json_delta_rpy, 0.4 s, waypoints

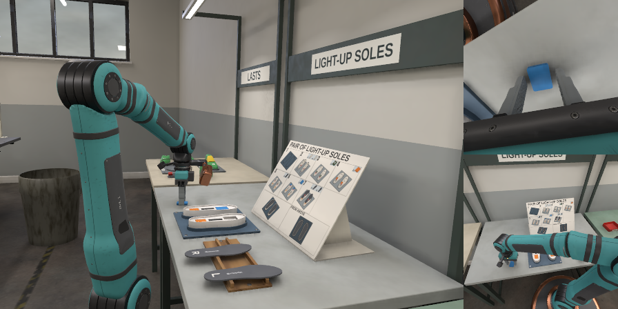R 405 239 17, 0 0 -100, 59 81 0, 46. Camera -291 -914 398, 62 77 -15, 78 -63 2

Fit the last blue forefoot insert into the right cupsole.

{"arm": {"position": {"x": 0.0, "y": -0.7, "z": -0.5}, "rotation": {"roll": 0.4, "pitch": -0.3, "yaw": 0.0}, "grip": 0.25}}
